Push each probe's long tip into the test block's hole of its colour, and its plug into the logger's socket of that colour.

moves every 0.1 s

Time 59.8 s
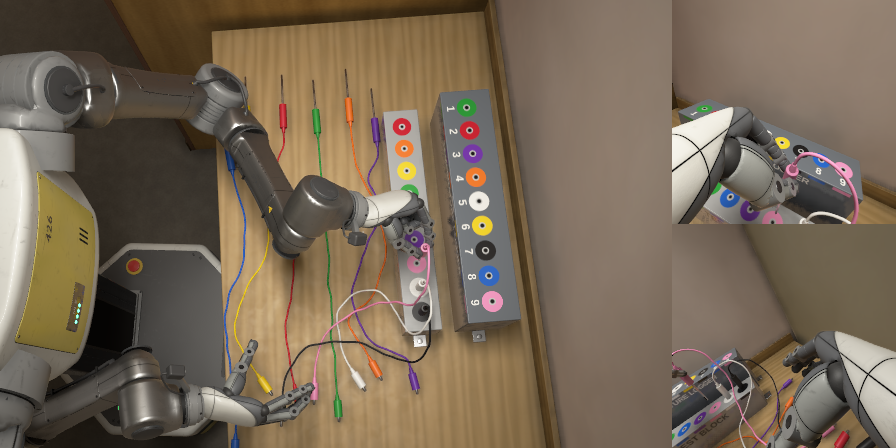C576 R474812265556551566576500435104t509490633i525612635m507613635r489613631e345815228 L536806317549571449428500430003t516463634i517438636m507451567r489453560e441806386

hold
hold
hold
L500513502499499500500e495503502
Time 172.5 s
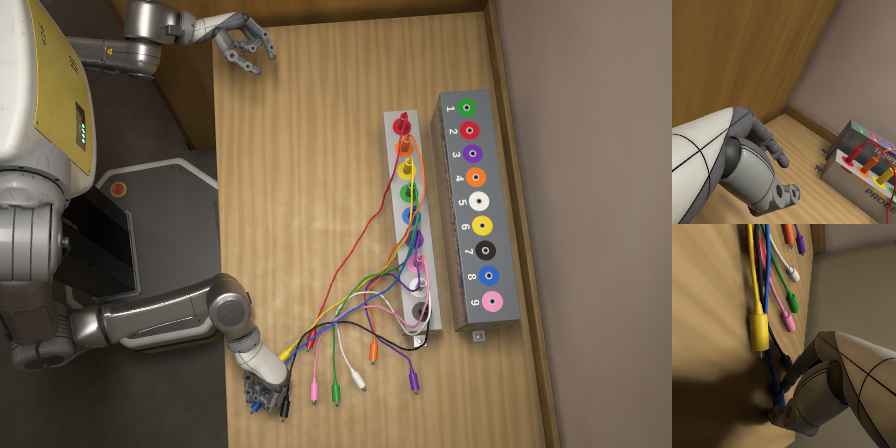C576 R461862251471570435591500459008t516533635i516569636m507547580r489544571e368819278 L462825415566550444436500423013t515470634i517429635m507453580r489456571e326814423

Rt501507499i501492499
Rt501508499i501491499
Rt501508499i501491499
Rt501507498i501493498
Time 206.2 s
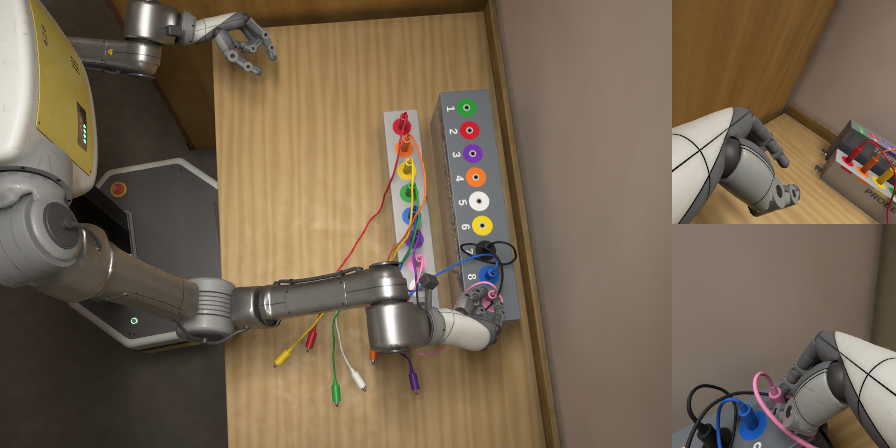C576 R567817294543569558582498442003t516535634i517561636m507548568r489546560e442813289 L462825414566551444436500423013t515470634i517429635m507453580r489456571e325813423

R505499495500500500500t501515496
Rt501515496
R499498501t501515495
R499498501t501515495
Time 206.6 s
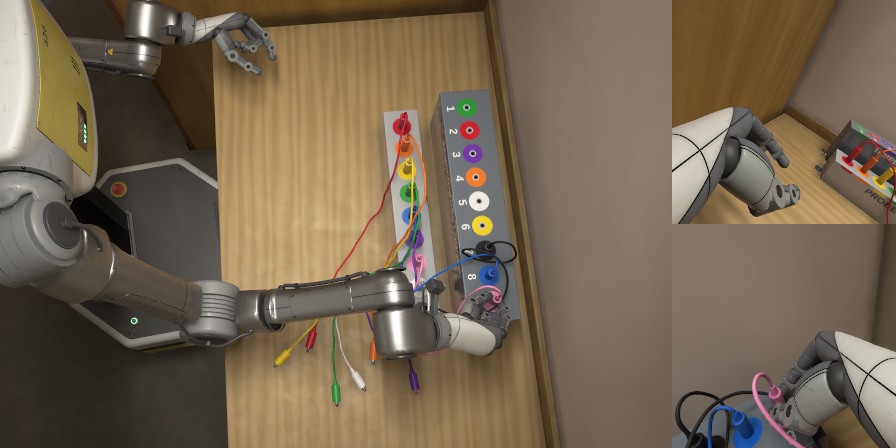C576 R569817293543569558582498442003t516535635i517561636m507548568r489546560e443812288 L462825414566551444436500423013t515470634i517429635m507453580r489456571e325813423

Rt502518494i503485494
R499499501501500500500t502519494i503483493
R500499501t502520494i503482493
R500501501t502520494
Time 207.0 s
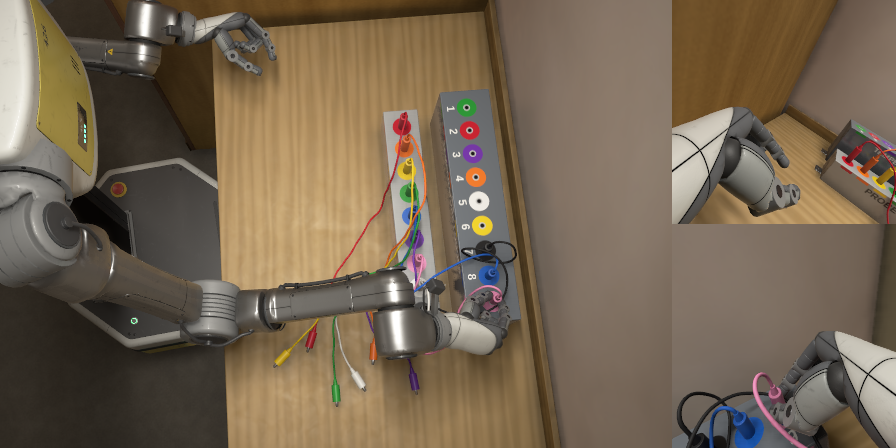C576 R569817293543568559582499442003t516536634i517561635m507548568r489546560e443812288 L462825414566551444436500423013t515470634i517429635m507453580r489456571e325813423

R499502500500500499500t502520493
R498504501t502519493
R498505501t502519494
R499509501t502521493i504480492
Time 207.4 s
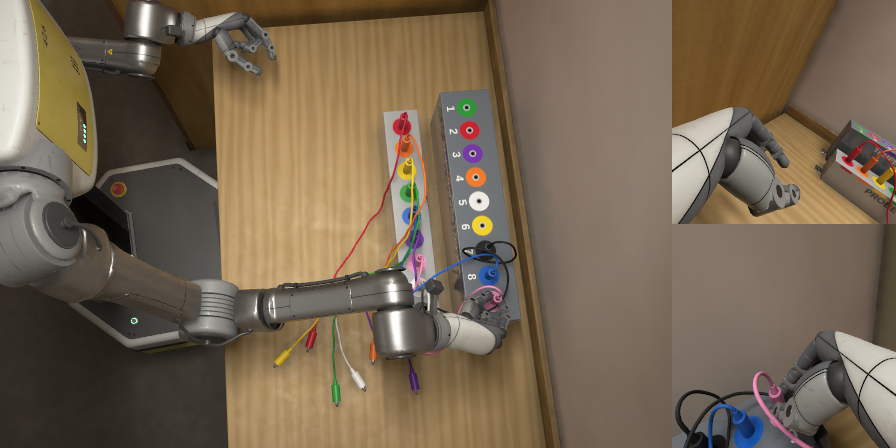C576 R569818293544568559582498442003t516536634i517561636m507548568r489546560e443813288 L462825414566550444436500424013t515470634i517429635m507453580r489456571e325813423

R500512501t503525491i505476490
R501514501t503528489i504473488
R501516501t504532487i505470485
R501513501t504535484i507467482
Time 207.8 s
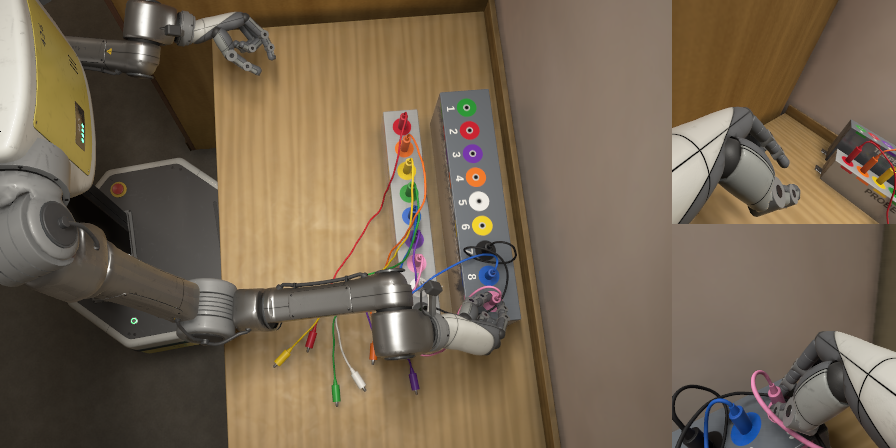C576 R569821293544567559581497442002t516536634i518561636m507548568r489546560e442813289 L461825415566550444436500424013t515470634i517429635m507453580r489456571e326814423

Rt505538482i507464480
Rt505538482
Rt505538482
Rt505538482i507465480
R501506501t503528488i505474487m499500502r500499502
R500501500t501509496i501494496m499499504r500499506
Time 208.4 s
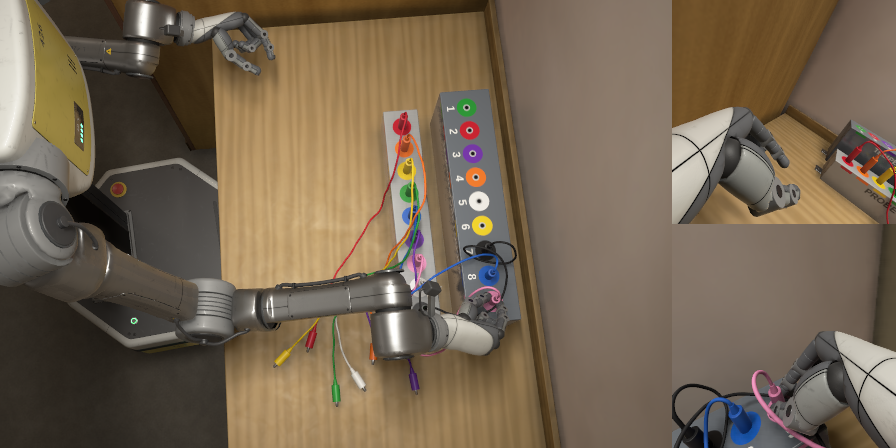C576 R569821293544567559581497442002t516537634i518561635m507548568r489546560e442813289 L461825415566550444436500424013t515470634i517429635m507453580r489456571e326814423

R500500500t499495500i499508500m499499510r500496508
Rt499494500i499511500m500499506r500497508
Rt499494501i498512501r500499506
R498497500t499495500i499506500m500500502r500501503
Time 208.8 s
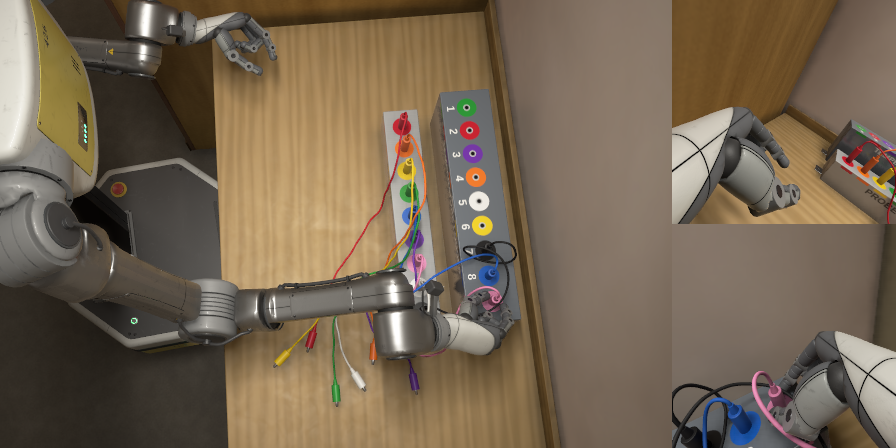C576 R569821294543568559582498442010t515532634i517569635m507547576r489542569e442813289 L462825415566551444436500423013t515470634i517429635m507453580r489456571e325814423

R495492497t500499500i500501500
R493486493i500498500m500500502
R489478488497499501500m500500502
R485473484494498502500t500501500m500500502
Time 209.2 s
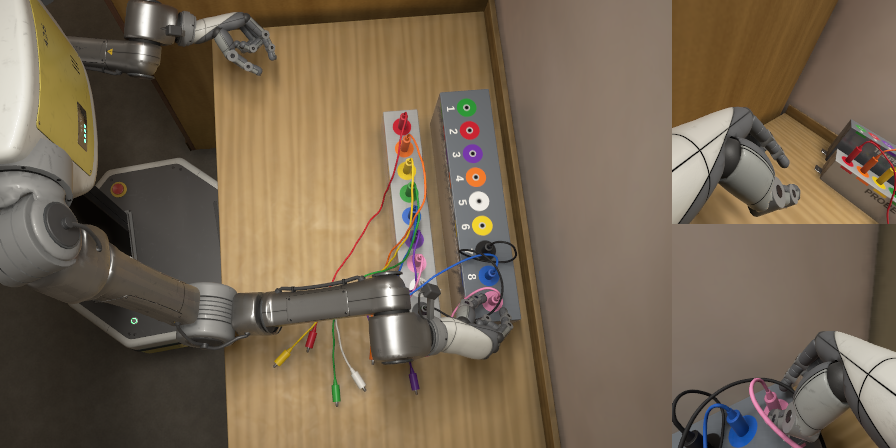C576 R567816291543569558582498442013t515530634i516572635m507547578r489543571e442813286 L462825414566551444436500424013t515470634i517429635m507453580r489456571e325813423

R480471481489496503500m500500502
R476473480484494505500
R472477480481493506500
R469483481481493506500
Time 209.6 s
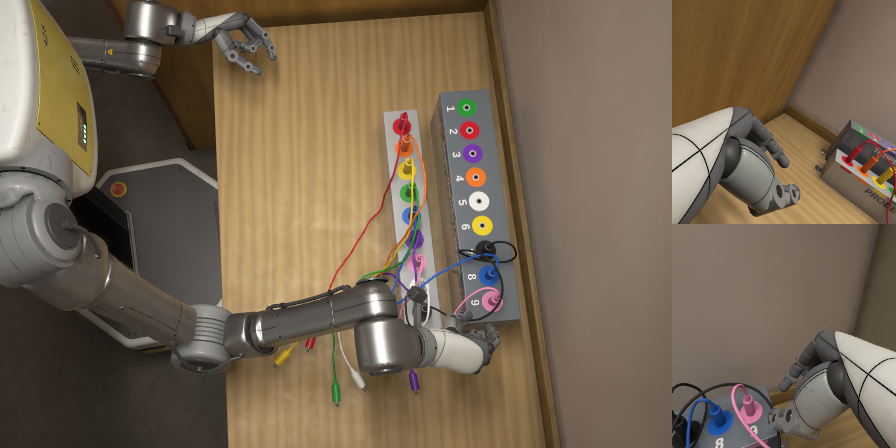C576 R557806282535582546586492449013t515530634i516571635m507547580r489544571e440811275 L462825414566551444436500424013t515470634i517429635m507453580r489456571e325813423

R467490481481493505500
R465496482481493505500
R464502483481493506500
R463507485481493506500
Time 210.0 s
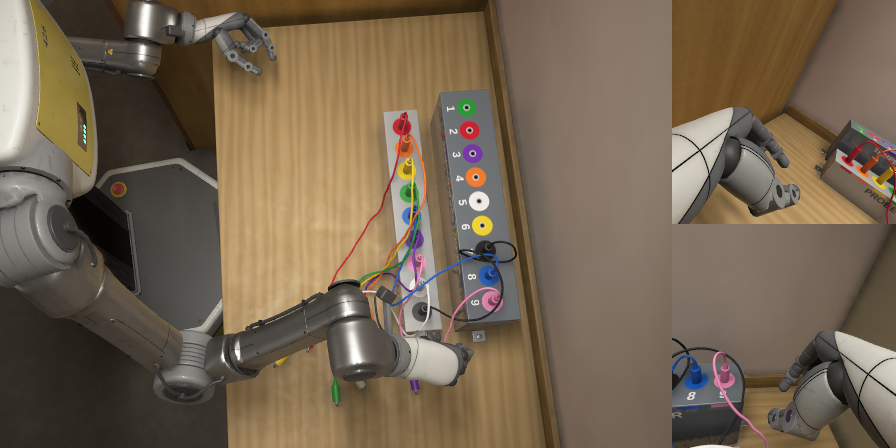C576 R545804275527592528590486458012t515530634i516571635m507547580r489544571e433809263 L462825414566551444436500424013t515470634i517429635m507453580r489456571e325813423

R464511487481494506500
R465515488481494506500
R465517489481493506500
R466519490481493506500e471496478
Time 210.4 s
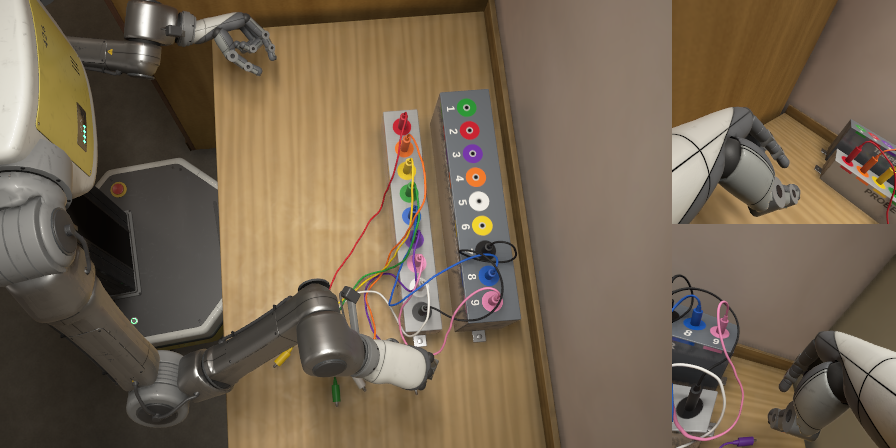C576 R529811267517599501595484472012t515530634i516571635m507547580r489544571e422809255 L462825414566551444436500424013t515470634i517429635m507453580r489456571e325814423

R467521491481493506500
R468524491481494506500
R469526492482494506500
R470527493482494506500
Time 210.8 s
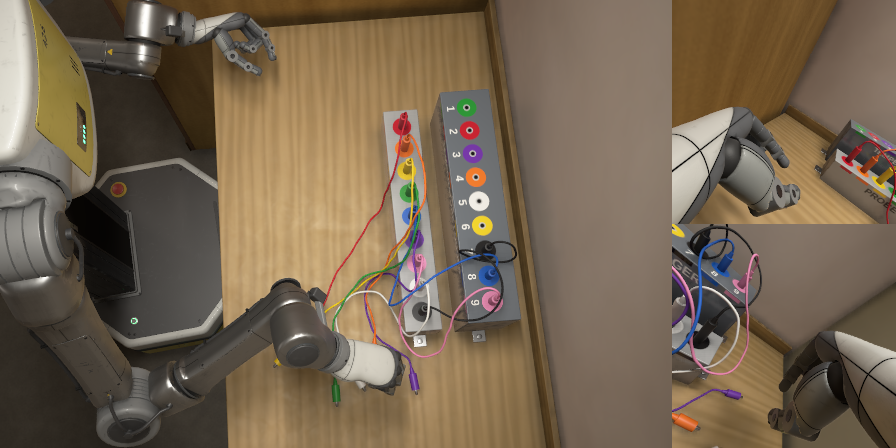C576 R516821262510596475598486485012t515530634i516571635m507547580r489544571e410808248 L462825414566551444436500424013t515470634i517429635m507453580r489456571e325814423

R472529494481494506500
R473532495481494506500
R475534495481493505500
R478536496481493505500
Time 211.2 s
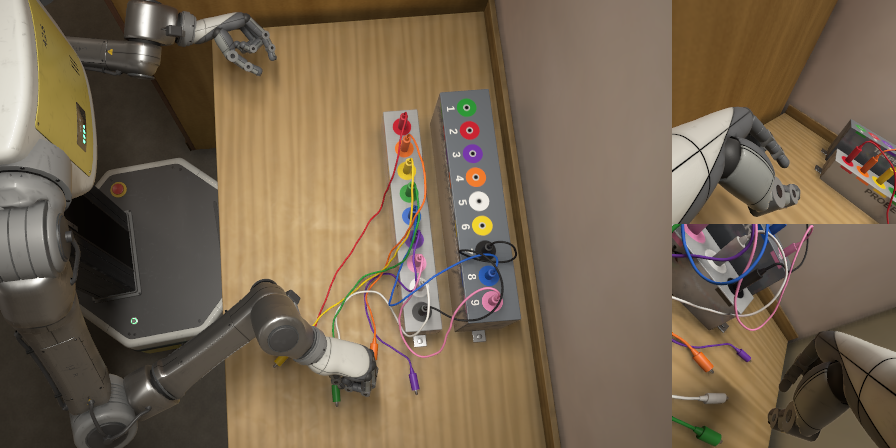C576 R506831259507589454599490496012t515530634i516571635m507547580r489544571e400807245 L462825414566551444436500424013t515470634i517429635m507453580r489456571e326814423

R482537497482494506500e487499498
R485538498483494506500e492500500
R490535499486495504500e495502503
R494529500491497502500e497504505
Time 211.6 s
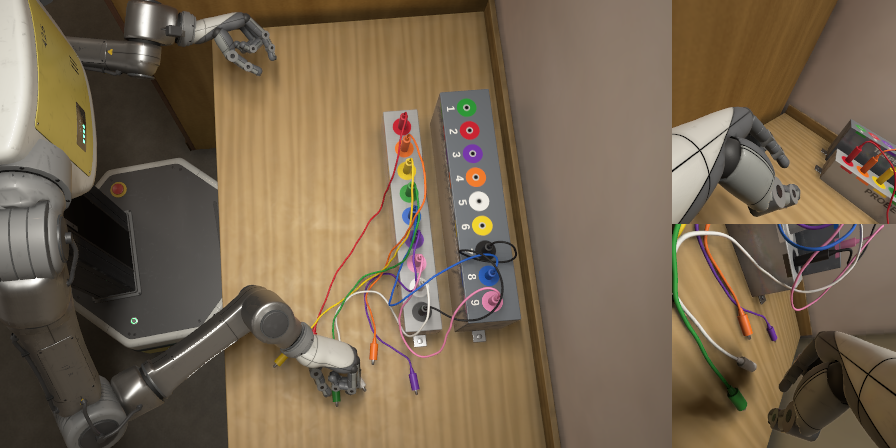C576 R499848256506573432600499507012t515530634i516571635m507547580r489544571e396808246 L462825414566551444436500423013t515470634i517429635m507453580r489456571e326814423

R497516501
hold
R499499501500500500500
hold
R500501500
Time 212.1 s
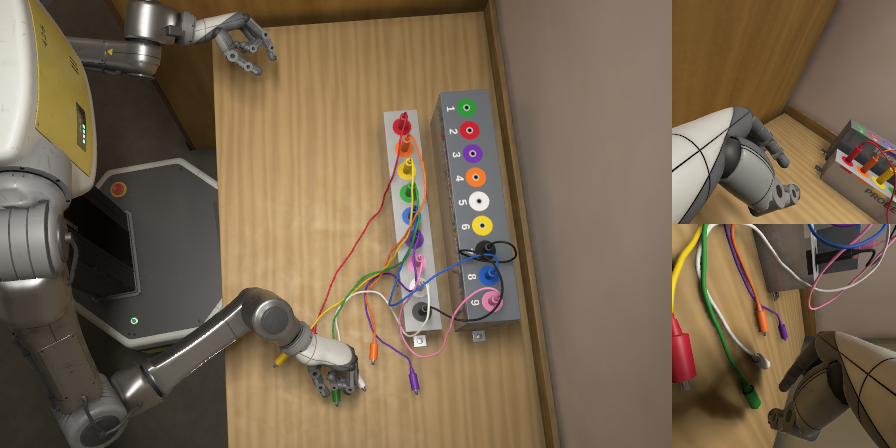C576 R498852256506571429600500508012t515530634i516571635m507547580r489544571e395808247 L462825414566551444436500423013t515470634i517429635m507453580r489456571e326814423

R499509500500499500500
R499518500500498500500
R498520500
R499517500500499500500
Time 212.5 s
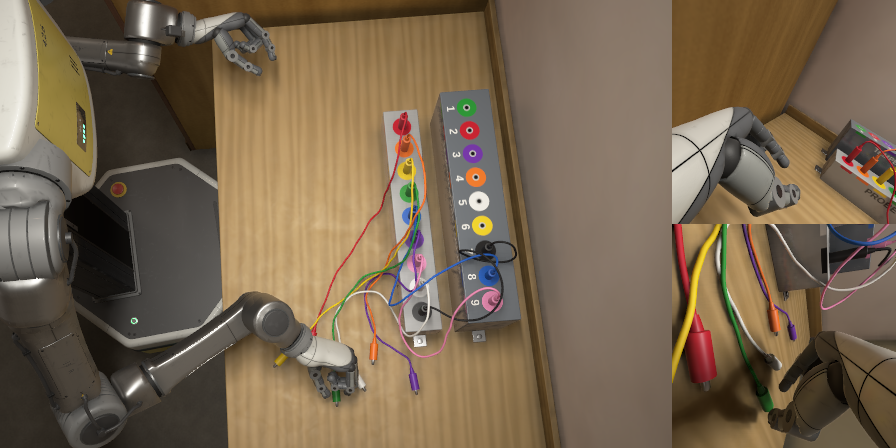C576 R498858256507570429600500510012t515530634i516571635m507547580r489544571e395809248 L462825414566551444436500423013t515470634i517429635m507453580r489456571e326814423

R499513500
R499508500
R499504500
hold
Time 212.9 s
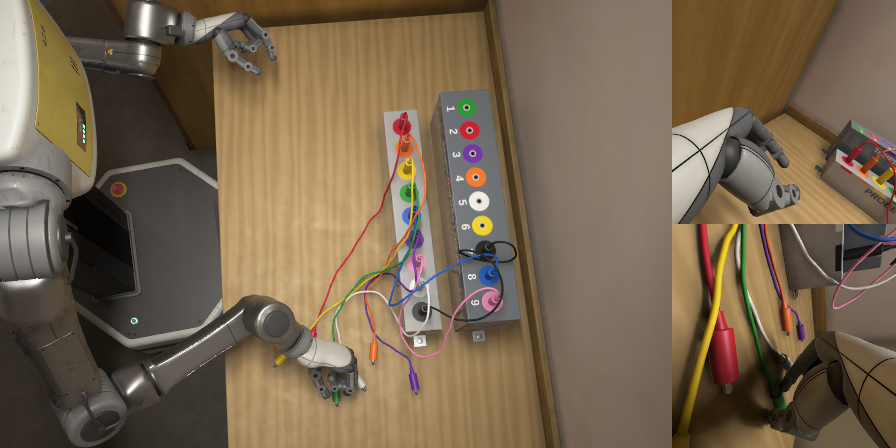C576 R498862256507570429599500510012t515530634i516571635m507547580r489544571e394810249 L462825414566551444436500423013t515470634i517429635m507453580r489456571e326814423

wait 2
Rt500503500i500497500
Rt501504500i501496500
hold
Rt501505500i501494500
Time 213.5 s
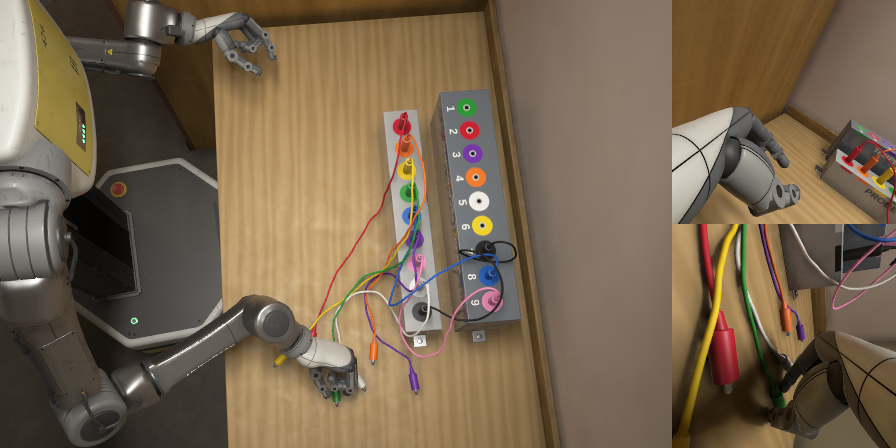C576 R498862256507570429599500510010t516532634i516570636m507547580r489544571e394810249 L462825414566550444436500423013t515470634i517429635m507453580r489456571e326814423

Rt501505500
Rt501505500i501493500
R498501500t501506500i501492500
Rt501506499i501492499
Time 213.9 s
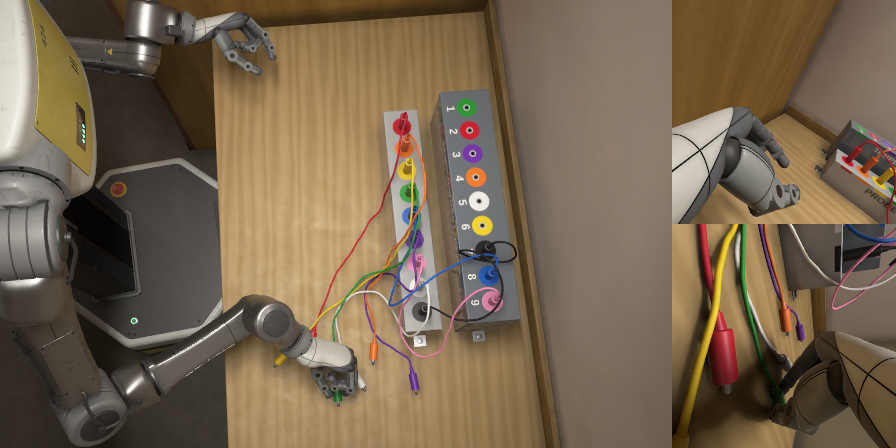C576 R498862256508570429599500510005t516536635i516566637m507547580r489544571e394810249 L462825414566550444436500423013t515470634i517429635m507453580r489456571e326814423

Rt501506500i501490499
Rt501508497i502488496
Rt502521492i504476490m500500497r500500497
Rt504533484i507465482
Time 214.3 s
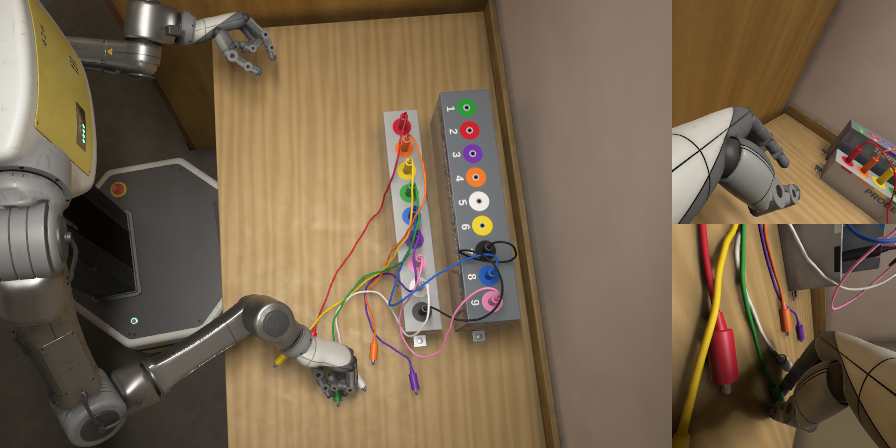C576 R498862256508570429599500510002t516537635i517563637m507547580r489544571e394810249 L462825415566550444436500423013t515470634i517429635m507453580r489456571e326814423

R499499500t505536483i508463480m500500496r500500497
R499495500t504535484m500500497r500500497
R499490500t504534484m500500497r500500497
R499484500t503528488i506470486m500500497r500500497
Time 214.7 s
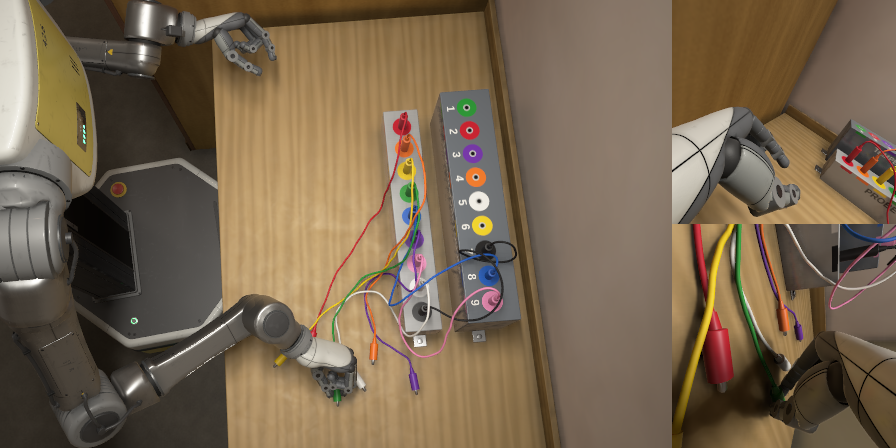C576 R498860256507571430599500510000t517538634i517563636m507547575r489544566e394810248 L462825414566551444436500424013t515470634i517429635m507453580r489456571e326814423

R499478504501501500500t502520493i504478492m500500497r500501497e503496495
R500472511502502499500t501516494i503481493m500500497r500501497
R502468522505504497500t502518494i504479492m500500497r500501497
R503468534509507494500t502518494m500500497r500501497
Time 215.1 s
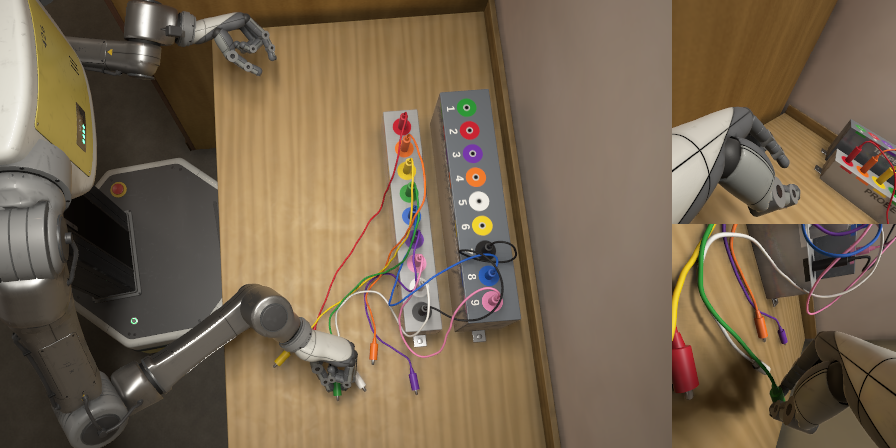C576 R499850260507573432600498508001t516538634i517563637m507547572r489545563e395809248 L462825414566551444436500424013t515470634i517429635m507453580r489456571e326813423

R504469543512510491500t502522492i504476490m500500497
R505472548513511490500t503526490i502473488m500501498r500501499e514521538
R506474550513511491500t504529487i503470485m500501498r500501499e517519541
R507476551513511491500t504533485i506467483m500501499e518518545
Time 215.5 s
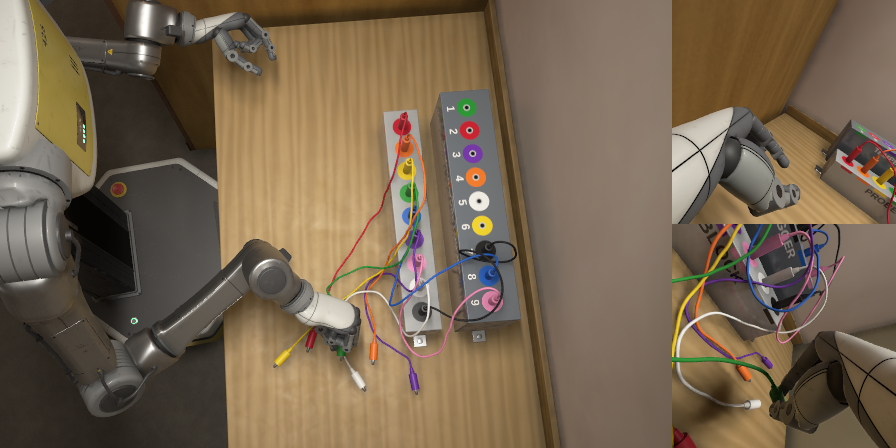C576 R501839279508583445599485492001t516538634i517562636m507548568r489546561e400817263 L462825414566551444436500423013t515470634i517429635m507453580r489456571e326814423

R508477551513511490500t504531487i506469485e518516548
R508479551513511490500t503526490i505474489e518514549
R508480551513511491500t502519494i503481493m500501499r500501499e518510550
R509481551513511491500t502518494i503482493r500501500e522505541
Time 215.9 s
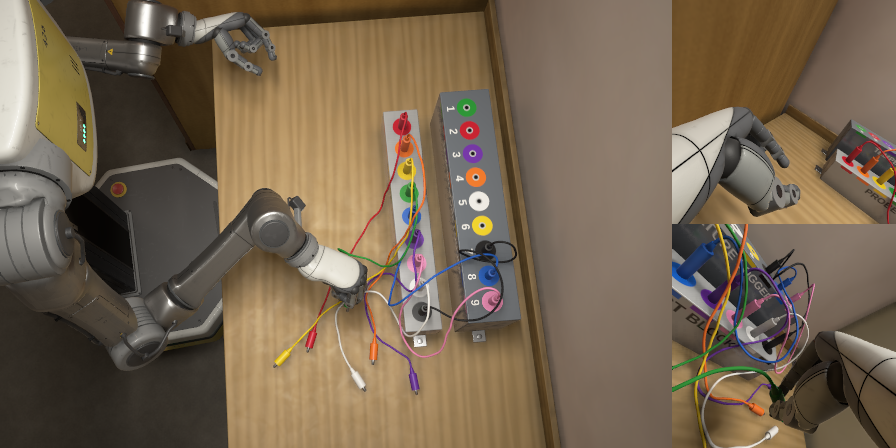C576 R504832298512590459594476475002t516538634i517562636m507548568r489546560e407823283 L462825415566551444436500423013t515470634i517429635m507453580r489456571e326814423

R510482551514511490500t502518494e526501534
R511482550514511490500t503522492i504478491e523500537
R512482549514511491500t504525490i505475489m500499501e519500545
R512482550513510491500t504528488i506472487e516498548
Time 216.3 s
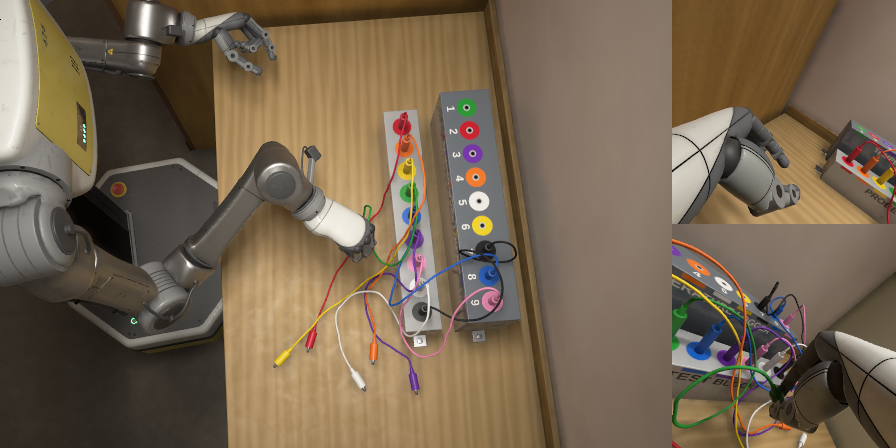C576 R510824322520595476583471453002t516538634i517563636m507549567r489547560e417823299 L462825414566551444436500423013t515470634i517429635m507453580r489456571e325813423

R513483550513510490500t504531486i506469485e515495547
R515484550514510490500t505534484i507466482e520492538
R516484549514511490500t505535483i507464481e531488525
R518484548514511490500t505535483e536486520
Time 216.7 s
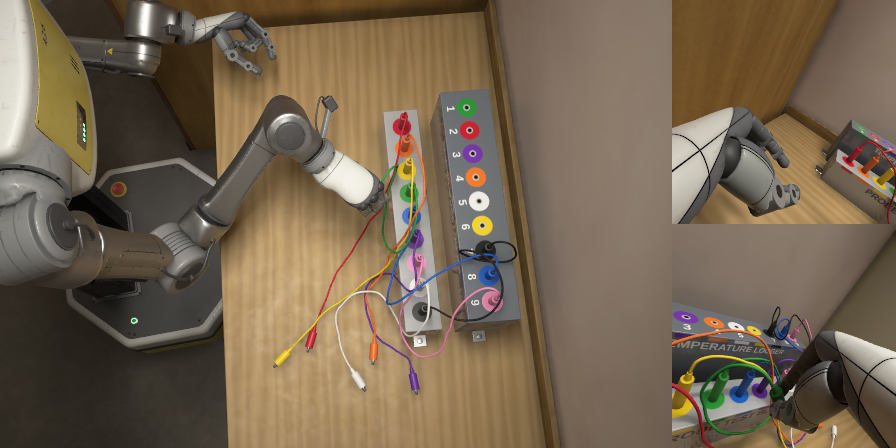C576 R516818344531595491571471436001t517538634i517563636m507548568r489547560e425820315 L462825415566550444436500423013t515470634i517429635m507453580r489456571e325814423

R520484547514510491500t505535483e537483518
R521485547514510491500t505534484i507464481e539480517
R523485546514511490500t505534484e541477516
R525486544515511490500t505534484e541475517
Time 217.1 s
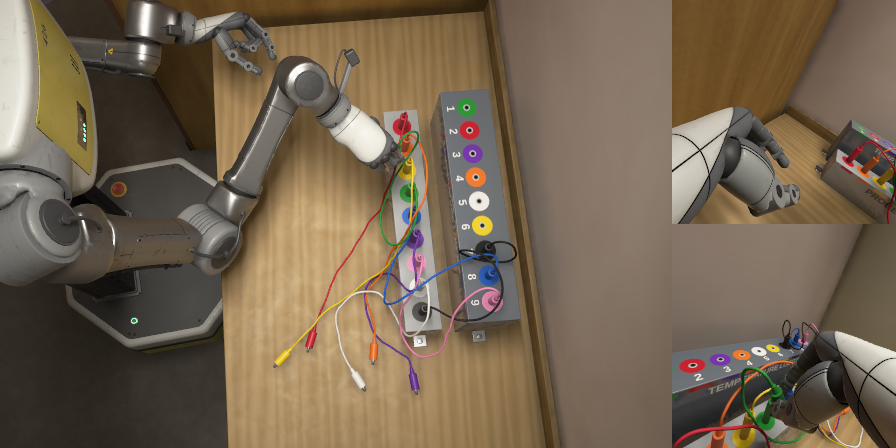C576 R526812364543590502556476421001t517538634i517563636m507548568r489547560e441812322 L462825415566551444436500423013t515470634i517429635m507453580r489456571e325813423

R529487543515510491500t505535483e541471517
R533489541514510491500t505535483e539468518
R537493536514510491500t505535483e537466517
R540498531515510490500t505535483e535465516
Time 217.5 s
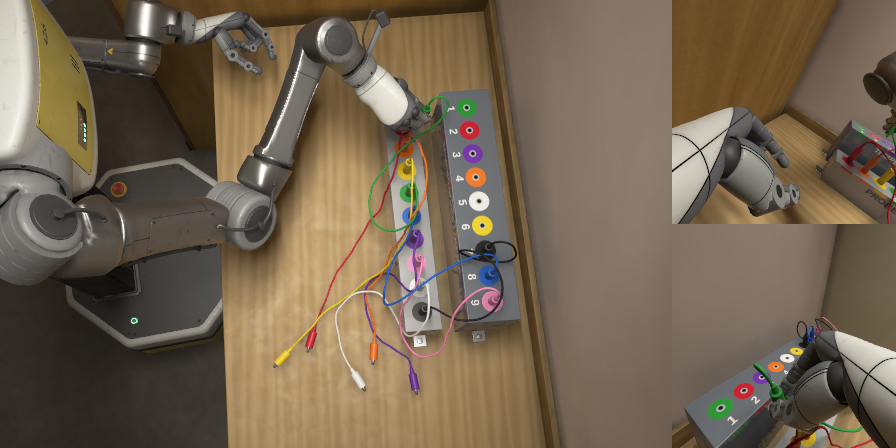C576 R540807381556582511540485410001t517538634i517563636m507548568r489547560e457799330 L462825415566551444436500423013t515470634i517429635m507453580r489456571e325813423

R541503524514509491500t505535483e528468515
R538510515513509492500t505534483e521473513
R532516508510507494500t505534483e516479509
R524518503507504496500t505534483e510486506
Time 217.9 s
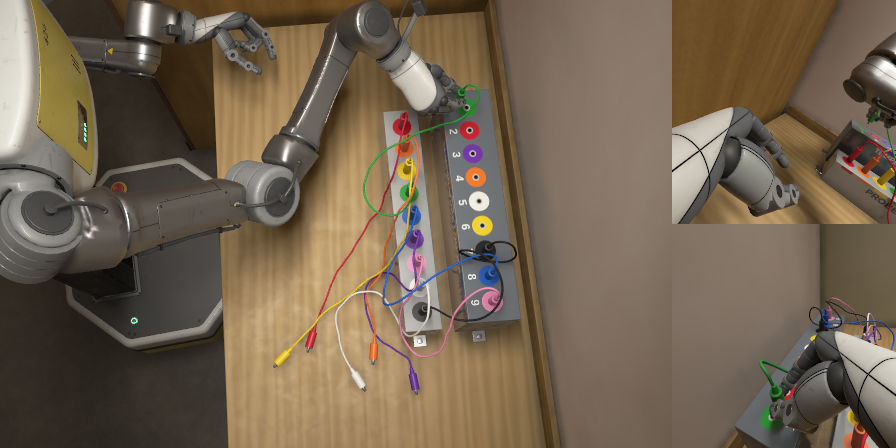C576 R556811389567573516526497404001t517538634i517562636m507548568r489547560e467788336 L462825415566550444436500423013t515470634i517429635m507453580r489456571e325813423

R514514500504501498500t505534484e504493503
R505507499t505534484
R500502498t505534484
Rt504528489i506471487m500500499
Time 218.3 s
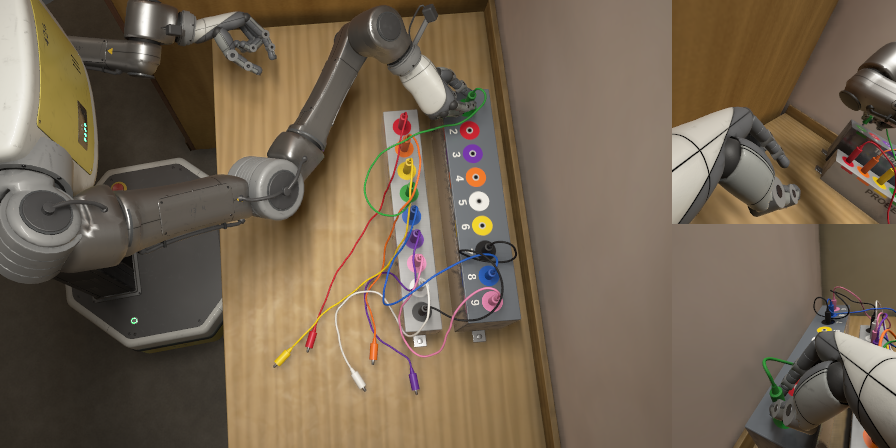C576 R560815390568571518525500403001t517538634i517562636m507548568r489547560e468786337 L462825415566550444436500423013t515470634i517429635m507453580r489456571e325813423

Rt503520493i504479491m500501498r500500499
Rt503517494i503482493m500501499
hold
R499500498t503518494r500500501
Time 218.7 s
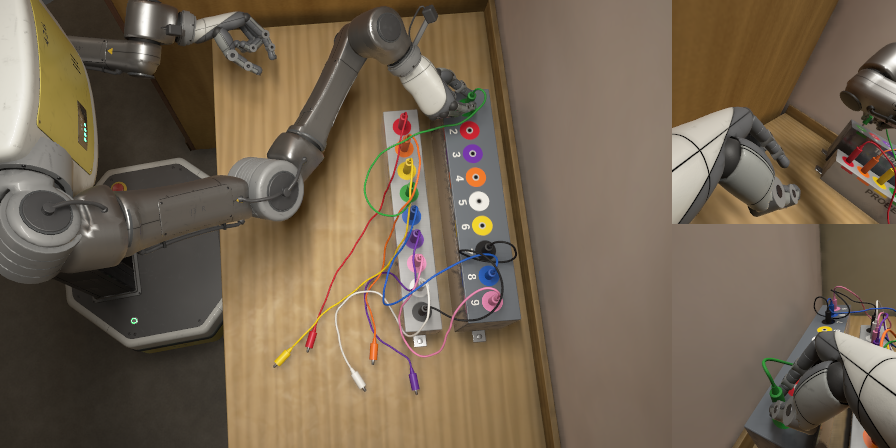C576 R560815390568571518525500403002t516538634i517563636m507549567r489547559e468786336 L462825415566550444436500423013t515470634i517429635m507453580r489456571e325813423

hold
hold
hold
R498501498500500499500
R497503497500500498500
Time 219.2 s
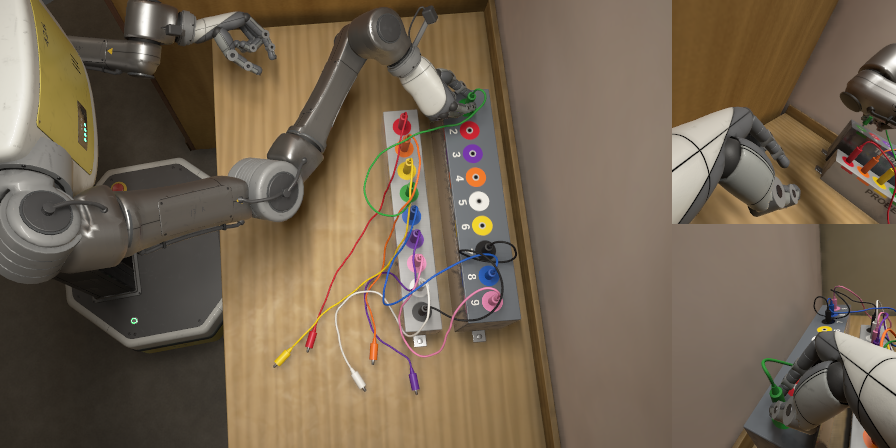C576 R560815389568571518525500403003t516537634i517563636m507549567r489547560e468786336 L462825415566550444436500424013t515470634i517429635m507453580r489456571e325813423

R498505497
R499505498
R499505499
R499505499
